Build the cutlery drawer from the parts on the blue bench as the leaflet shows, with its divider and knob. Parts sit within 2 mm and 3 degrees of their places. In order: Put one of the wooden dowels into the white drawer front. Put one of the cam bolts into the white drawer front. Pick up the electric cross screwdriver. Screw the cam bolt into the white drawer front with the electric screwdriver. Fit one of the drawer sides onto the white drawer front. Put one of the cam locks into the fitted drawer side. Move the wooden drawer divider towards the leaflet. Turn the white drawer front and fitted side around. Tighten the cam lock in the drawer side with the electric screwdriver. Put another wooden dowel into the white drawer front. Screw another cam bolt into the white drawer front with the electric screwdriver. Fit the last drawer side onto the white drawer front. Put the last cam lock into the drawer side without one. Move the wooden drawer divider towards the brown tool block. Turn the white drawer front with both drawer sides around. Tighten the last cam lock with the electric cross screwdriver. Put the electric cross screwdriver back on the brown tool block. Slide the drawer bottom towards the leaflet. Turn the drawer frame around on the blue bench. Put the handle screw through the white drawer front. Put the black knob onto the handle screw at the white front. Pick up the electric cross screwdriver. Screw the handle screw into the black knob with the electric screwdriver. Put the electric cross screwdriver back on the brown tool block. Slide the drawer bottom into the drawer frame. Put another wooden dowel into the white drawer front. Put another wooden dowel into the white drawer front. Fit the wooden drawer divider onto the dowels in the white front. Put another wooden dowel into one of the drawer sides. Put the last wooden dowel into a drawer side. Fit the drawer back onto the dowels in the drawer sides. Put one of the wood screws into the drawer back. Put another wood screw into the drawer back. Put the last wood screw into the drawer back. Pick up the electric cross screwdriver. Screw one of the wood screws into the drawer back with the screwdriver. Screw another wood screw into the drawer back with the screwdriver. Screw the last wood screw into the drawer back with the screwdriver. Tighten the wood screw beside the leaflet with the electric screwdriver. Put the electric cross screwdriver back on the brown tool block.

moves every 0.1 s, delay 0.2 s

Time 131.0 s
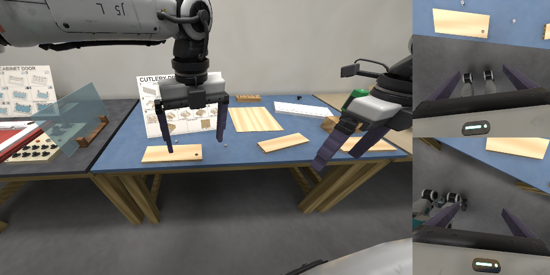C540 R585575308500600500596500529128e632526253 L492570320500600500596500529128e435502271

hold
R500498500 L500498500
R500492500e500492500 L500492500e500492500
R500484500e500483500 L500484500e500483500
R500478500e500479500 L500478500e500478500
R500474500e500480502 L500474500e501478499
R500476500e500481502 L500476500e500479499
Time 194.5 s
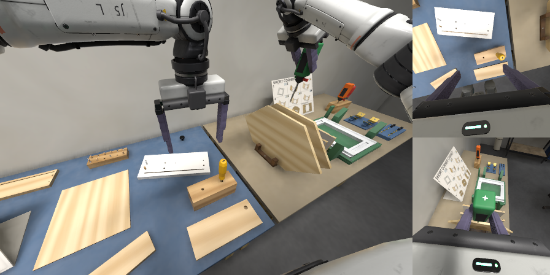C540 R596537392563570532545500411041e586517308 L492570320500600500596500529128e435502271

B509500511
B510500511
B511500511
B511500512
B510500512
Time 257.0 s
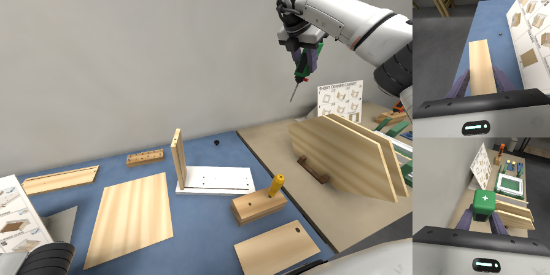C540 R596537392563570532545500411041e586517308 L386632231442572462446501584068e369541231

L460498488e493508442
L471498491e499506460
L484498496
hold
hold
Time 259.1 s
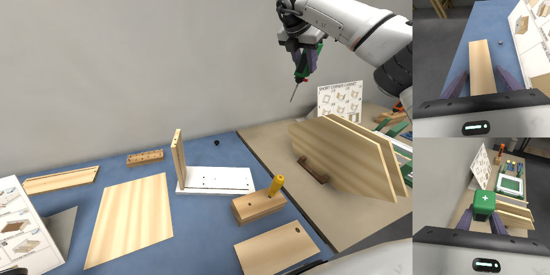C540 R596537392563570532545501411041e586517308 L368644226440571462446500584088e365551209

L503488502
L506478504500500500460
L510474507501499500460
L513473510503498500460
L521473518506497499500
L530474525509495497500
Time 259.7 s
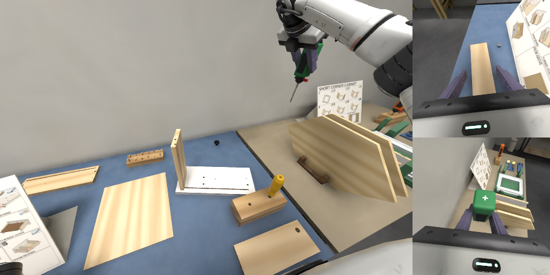C540 R596537392563570532545501411041e586517308 L370636228441571462446499584088e364549208

L535474529511494497473
L536473530511494497500e503490530
Re500501500 L537474530511494497500e505481534
L537474530511493496500e508473536
L537473530511493496500e511466535
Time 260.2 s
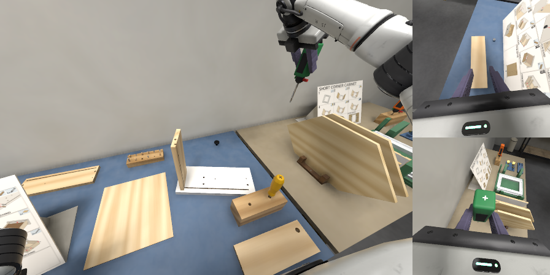C540 R596537392563570533545501411041e586517308 L389619243448581472437486577048e366543221

L536473531511493496500e514462532
L536473531511493495500e516467528
L537473531511493495500e515473524
L537473531511493494500e516478521
L537473531510492494500
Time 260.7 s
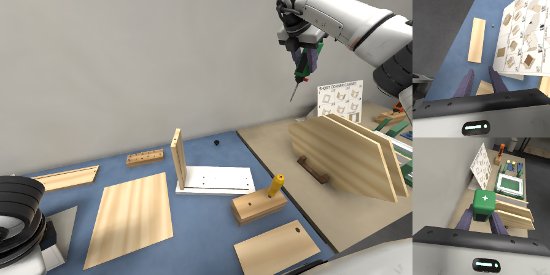C540 R596537392563570532545501411041e586518308 L409604259457589484427476564044e374525238

L537473531510492494500
L537473531510493494500
L537473531510493494500
L537473531510492493500
L537474532510492493500e521482514
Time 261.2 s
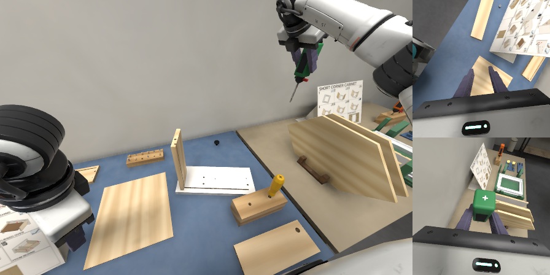C540 R596537392563570532545501411041e586517308 L430588276469595497416474548044e384515249

L536475533510492493500
L534480538510492493500
L532485542509492492500
L530492546509493492500
L527497549509493492500
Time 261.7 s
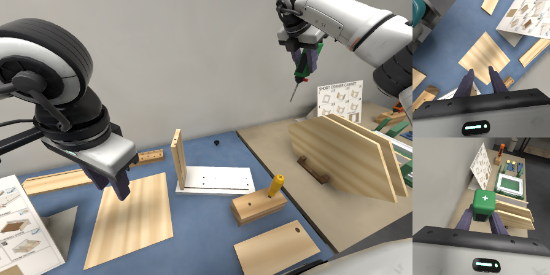C540 R596537392563570533545501411041e586517308 L450576295481598510407479529044e396508258

L526500550509492491500
L526501550509492491500
L525500550508493491500
L524500549508493492500
L520500541507494493500
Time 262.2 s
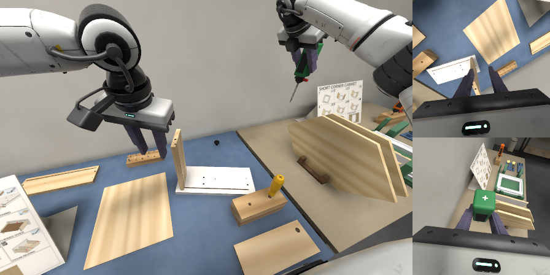C540 R596537392563570533545501411041e586517308 L466574322494597522401491513044e408512267

L514501529506496495500
L507500515504498497500
L501500505
hold
hold
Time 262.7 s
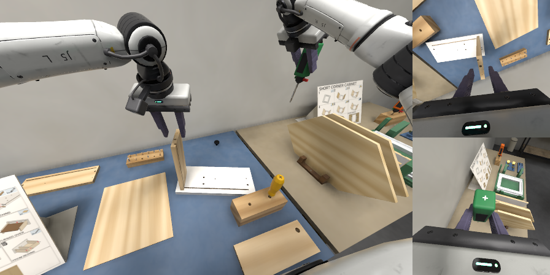C540 R596537392563570532545501411041e586517308 L474574338501595530400500504044e414514272

hold
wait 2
L500511503
L500521506e502507504
L500527508
L500529509
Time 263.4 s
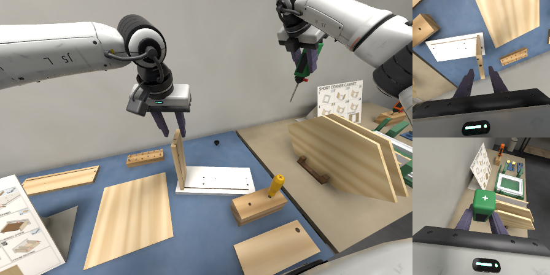C540 R596537392563570532545501411041e586517308 L474577339501595531400500504044e414516272

L500529509
L500525508
L501518505
L500511503
L500504502
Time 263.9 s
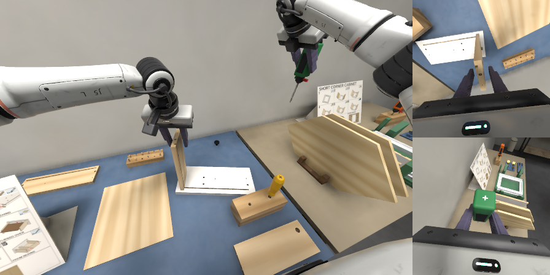C540 R596537392563570532545501411041e586518308 L474592343501595530400500504044e416523275

hold
hold
L500500499500500500460
L500500499500500500460
L499500500500500500460
L499500500500500500464
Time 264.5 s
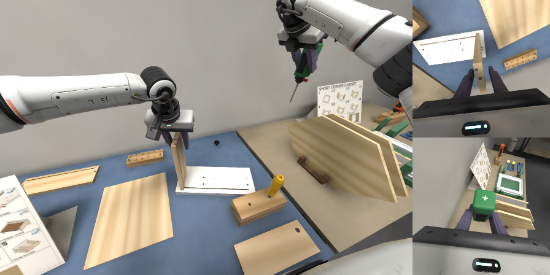C540 R596537392563570532545501411041e586518308 L474594344501595531400500504036e416524276

L500500500
hold
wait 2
L500492500
L500484500
L500477500
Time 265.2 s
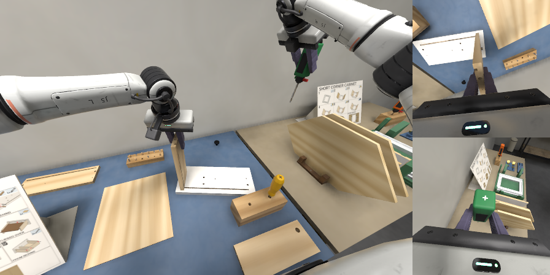C540 R596537392563570532545500411041e586517308 L474593344501595531400500504015e416524275

L502475499
L502474500
L499477500
L489481504
L477484510
